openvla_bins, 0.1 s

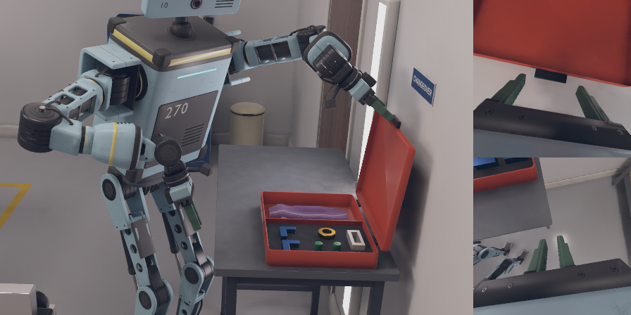R -104 171 1649, 35 90 26, 2 27 -96, 20. L 405 -129 1747, 76 60 25, -1 -37 93, 95. Base. Camera 887, 4 -93 -36

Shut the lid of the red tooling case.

128 128 128 128 128 128 45 134 133 130 128 128 128 220 128 128 128
